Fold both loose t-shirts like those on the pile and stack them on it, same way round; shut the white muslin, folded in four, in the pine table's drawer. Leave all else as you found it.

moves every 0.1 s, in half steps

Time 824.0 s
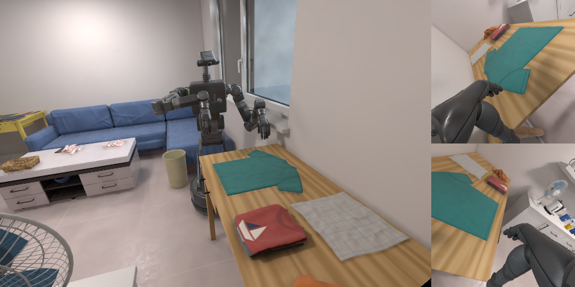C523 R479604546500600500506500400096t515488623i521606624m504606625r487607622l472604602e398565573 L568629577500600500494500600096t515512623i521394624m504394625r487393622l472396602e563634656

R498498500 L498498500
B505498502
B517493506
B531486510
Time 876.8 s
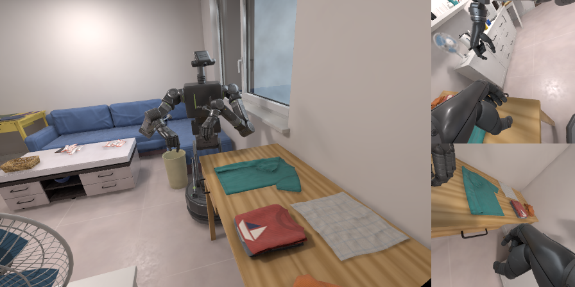C523 R430612498502600492584494446024t515520625i515573626m507544574r490540566l478539559e372603570 L475616547500600500562500578032t515476624i521430626m504430626r488430622l472428609e544620587

R501506518515490504500e515502490
R503504516511490504500e513502492
R502502512509492503500e509500494
R501500508e506500497
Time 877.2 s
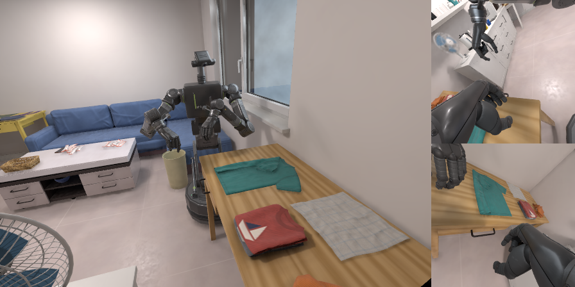C523 R430613501500600500588499452024t515520625i515573626m507544574r490540566l478539559e374603568 L475616547500600500562500578032t515476624i521430626m504430626r488430622l472428609e544620587

hold
hold
hold
B500499500
B501493501
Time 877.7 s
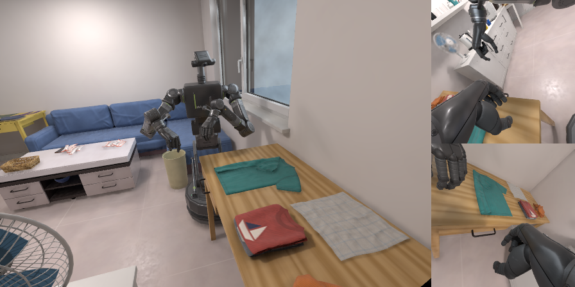C523 R430613501500600500588500452024t515520625i515573626m507544574r490540566l478539559e374603568 L475616547500600500562500578032t515476624i521430626m504430626r488430622l472428609e544620587

B502482502
B503470503
B504460503
B505452504
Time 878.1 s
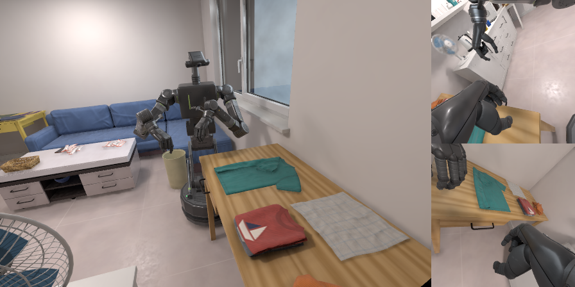C523 R418613498500600500588500452024t515520625i515573626m507544574r490540566l478539559e363603565 L462616544500600500562500579032t515476624i521430626m504430626r488430622l472428609e533620585

B506446505
B506442506
B506441506
B506443505
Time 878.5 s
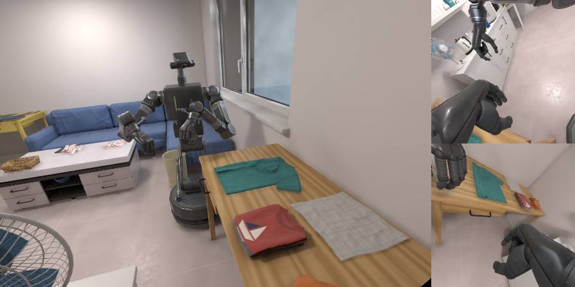C523 R395613491500600500589500454024t515520625i515573626m507544574r490540566l478539559e340603558 L439616538500600500560500580032t515476624i521430626m504430626r488430622l472428609e510620581

B506448505
B505454504
B504462504
B503472503
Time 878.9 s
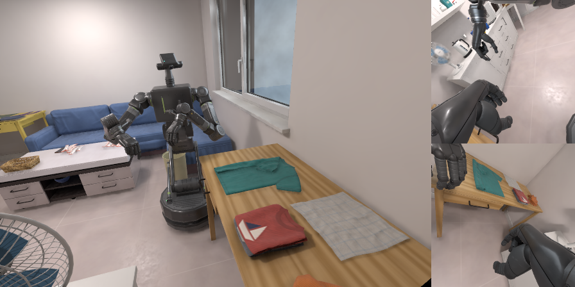C523 R378614486501600500589499455024t515520625i515573626m507544574r490540566l478539559e321603552 L421616534500600500559500581032t515476624i521430626m504430626r488430622l472428609e490620577

B502483502
B501493501
B505494504
B512487509
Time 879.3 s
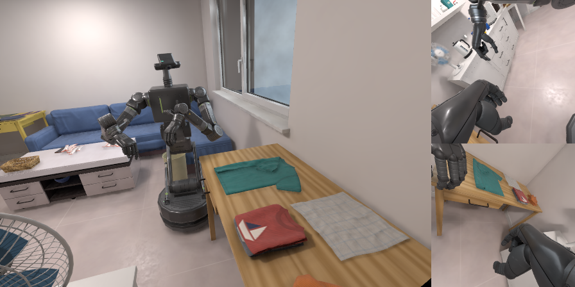C523 R377613485500600499590500456024t515520625i515573626m507544574r490540566l478539559e317603549 L420615532500600500558500581032t515476624i521430626m504430626r488430622l472428609e486620576

B521477515
R489504494502500500500 B529468520
R491504493 B536461525
B539457528
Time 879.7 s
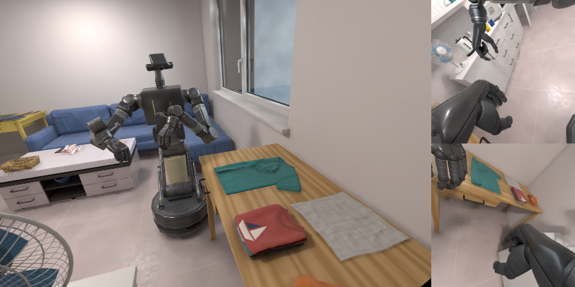C523 R372613467500600500593500462024t515520625i515573626m507544574r490540566l478539559e311603530 L412616517500600500553500585032t515476624i521430626m504430626r488430622l472428609e477620567

B542455531
B544454532
B544454531
B542455530
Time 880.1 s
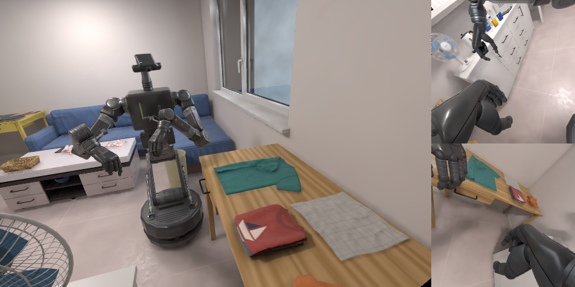C523 R371613442500600500596500471024t515520625i515573626m507544574r490540566l478539559e303603499 L406616495500600500544500590032t515476624i521430626m504430626r488430622l472428609e466620551

B538459527
B534463524
B528470520
B520479515
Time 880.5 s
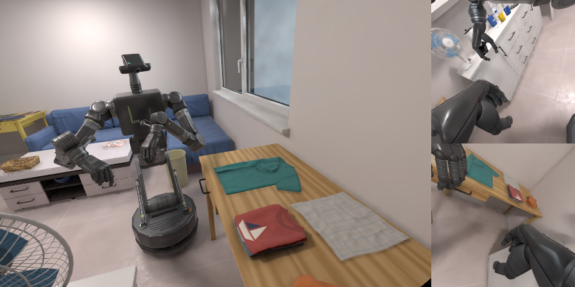C523 R371614423500600501598500478024t515520625i515573626m507544574r490540566l478539559e300603474 L402616479500600501538499592032t515476624i521430626m504430626r488430622l472428609e458620539

B512487509
B505494505
B504497507
B511493516
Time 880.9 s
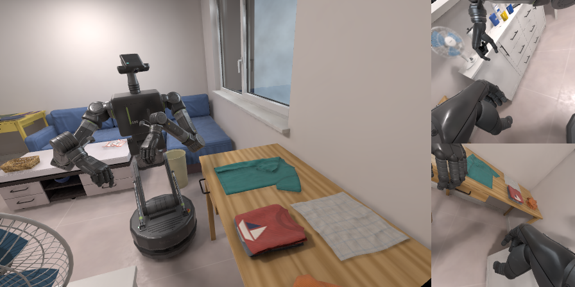C523 R374613421500600500598500480024t515520625i515573626m507544574r490540566l478539559e300603468 L403615478500600500536500593032t515476624i521430626m504430626r488430622l472428609e457620536

B520488529
B528483540
B535480549
B541477557
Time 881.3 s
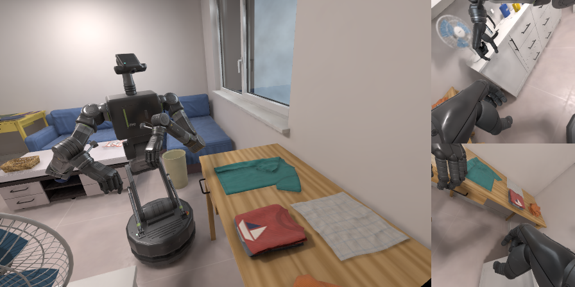C523 R390613406500600500600500493024t515520625i515573626m507544574r490540566l478539559e310603447 L412616467500600500524500597032t515476624i521430626m504430626r488430622l472428609e457620533

B546474565
B550472572
B552472575
B555471577
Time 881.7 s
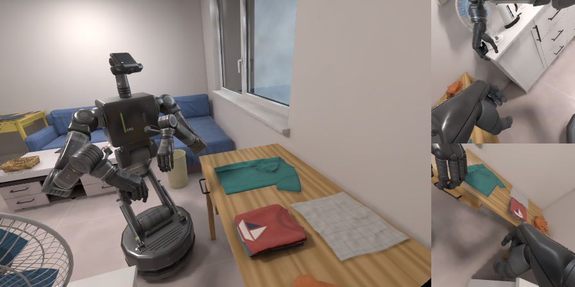C523 R423613390500600500599500515024t515520625i515573626m507544574r490540566l478539559e334603413 L431616453500600500501500600032t515476624i521430626m504430626r488430622l472428609e460620528

B554471576
B554470576
B552471574
B548474568
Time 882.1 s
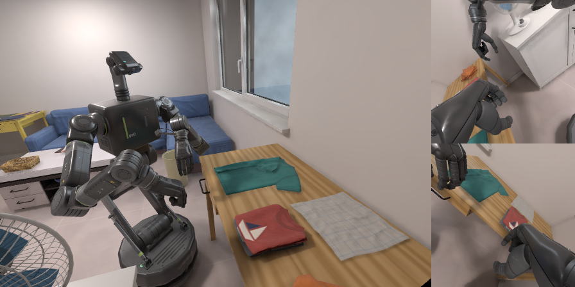C523 R460614380500600500593500537024t515520625i515573626m507544574r490540566l478539559e369603383 L453616444500600500479500598032t515476624i521430626m504430626r488430622l472428609e465620524

B544476562
B537479553
B531482546
B524486535
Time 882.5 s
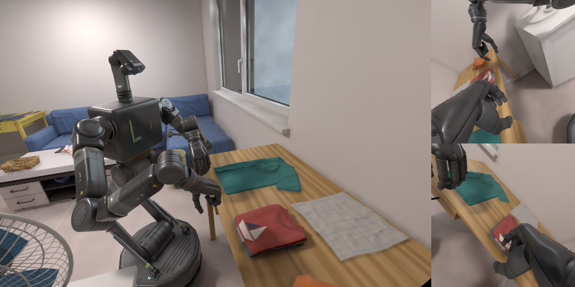C523 R486614379500600500586500552024t515520625i515573626m507544574r490540566l478539559e398603366 L470616441500600500464500593032t515476624i521430626m504430626r488430622l472428609e469620522

B516490524
B508495512
hold
hold
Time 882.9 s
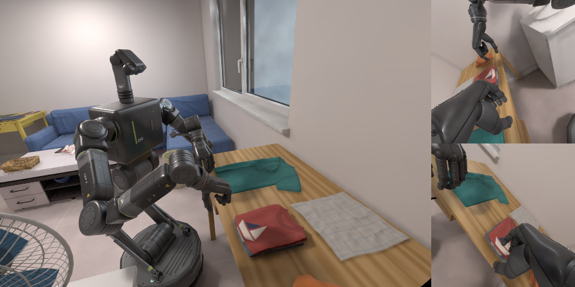C523 R491613380500600500584500554024t515520625i515573626m507544574r490540566l478539559e406603362 L473616441500600500461500592032t515476624i521430626m504430626r488430622l472428609e470620521

hold
hold
hold
hold
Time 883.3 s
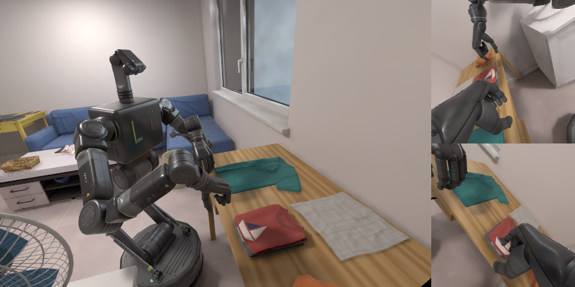C523 R491614380500600500584500554024t515520625i515573626m507544574r490540566l478539559e406603362 L473616441500600500461500592032t515476624i521430626m504430626r488430622l472428609e470620521

hold
hold
B501500503
B506499512
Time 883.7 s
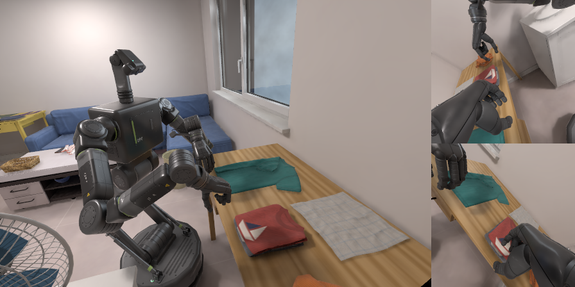C523 R492613380500600500584500555024t515520625i515573626m507544574r490540566l478539559e406603362 L473615441500600500460500592032t515476624i521430626m504430626r488430622l472428609e470620521

B513497526
B520496539
B526495550
B531495560
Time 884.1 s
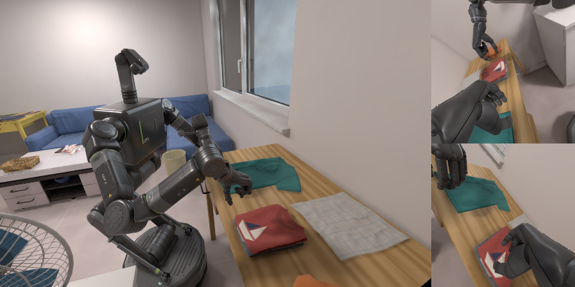C523 R512613389500600500576500565024t515520625i515573626m507544574r490540566l478539559e426603361 L485615448500600500449500586032t515476624i521430626m504430626r488430622l472428609e471620525

B534494568
B536494571
B537494573
B538494574
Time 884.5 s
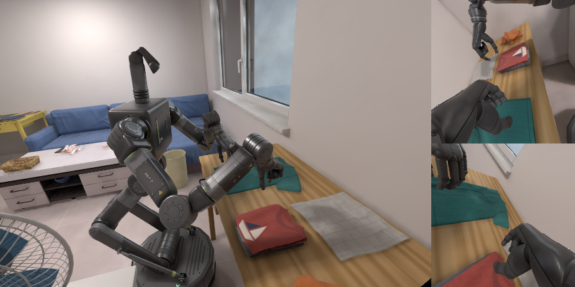C523 R543613411500600500560500580024t515520625i515573626m507544574r490540566l478539559e464603364 L504616462500600500431500572032t515476624i521430626m504430626r488430622l472428609e473620534

B536495571
B533495564
R496496503 B528495557
B523496548
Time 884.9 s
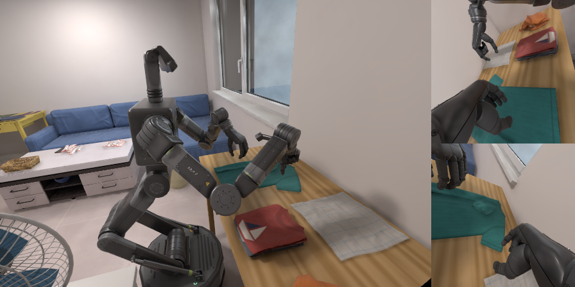C523 R565614435499600500544500590024t515520625i515573626m507544574r490540566l478539559e498603374 L517616478499600500419500558032t515476624i521430626m504430626r488430622l472428609e473620543

B518497536
B511498521
B504499508
hold
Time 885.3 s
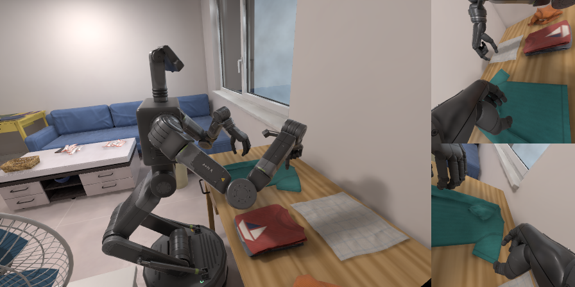C523 R570614443500600500539500592024t515520625i515573626m507544574r490540566l478539559e510603380 L520616483500600500416500553032t515476624i521430626m504430626r488430622l472428609e472620547

hold
hold
hold
hold
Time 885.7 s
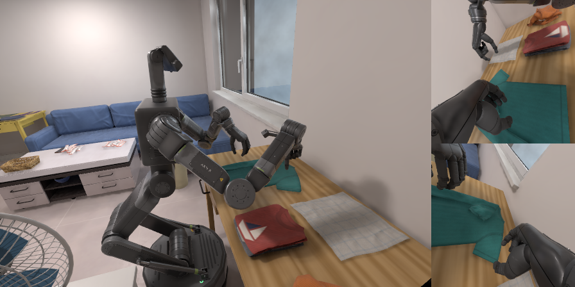C523 R570613442500600500539500592024t515520625i515573626m507544574r490540566l478539559e509603380 L520616482500600500416500554032t515476624i521430626m504430626r488430622l472428609e472620546

hold
hold
hold
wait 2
Lt500501500i500498500m500501499
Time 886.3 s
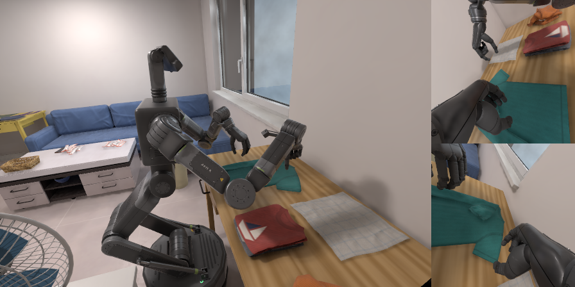C523 R570613442500600500539500592024t515520625i515573626m507544574r490540566l478539559e509603380 L520616483500600500416500554032t515476624i521430626m504430626r488430622l472428609e472620546

Lt500508502i499490502m500509494r500505498l501501500
Lt500521502i497477502m501522478r501522485l503514496
Lt500530499i495473499m502523463r502528467l507530480
Lt500527497i495475496m502516459r502524453l506532462
